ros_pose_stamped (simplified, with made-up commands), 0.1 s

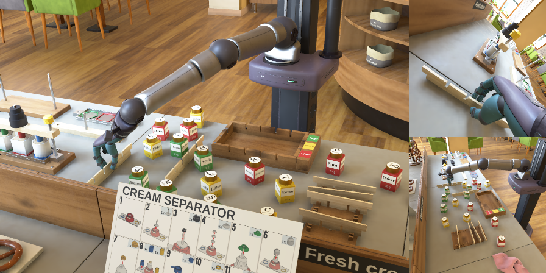R 737 -314 34, 0 0 -100, 13 -99 0, 18, tips 15 30 124, 24 62 126, 6 62 125, -10 41 66, -21 39 60. Base. Camera 1737 701 881, -74 -47 -48, -51 86 -5
pose: {position: {x: 0.7368, y: -0.3145, z: 0.0342}, orientation: {x: -0.998, y: -0.064, z: 0.001, w: 0.001}}
gripper: {position: 0.0177}
thumb: {thumb_x: 0.0152, thumb_y: 0.0297, thumb_z: 0.1242}
index: {index_x: 0.0238, index_y: 0.0623, index_z: 0.1255}
middle: {middle_x: 0.0060, middle_y: 0.0624, middle_z: 0.1254}
ring: {ring_x: -0.0096, ring_y: 0.0406, ring_z: 0.0656}
little: {little_x: -0.0209, little_y: 0.0394, little_z: 0.0597}
base: {forward: 0.0000, left: 0.0000, turn_left: 0.000}

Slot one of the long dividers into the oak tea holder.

pose: {position: {x: 0.7376, y: -0.3143, z: 0.0294}, orientation: {x: -0.998, y: -0.064, z: 0.000, w: 0.001}}
gripper: {position: 0.0097}
thumb: {thumb_x: 0.0152, thumb_y: 0.0337, thumb_z: 0.1242}
index: {index_x: 0.0238, index_y: 0.0573, index_z: 0.1255}
middle: {middle_x: 0.0060, middle_y: 0.0573, middle_z: 0.1254}
ring: {ring_x: -0.0096, ring_y: 0.0407, ring_z: 0.0654}
little: {little_x: -0.0215, little_y: 0.0394, little_z: 0.0597}
base: {forward: -0.0001, left: 0.0000, turn_left: 0.000}
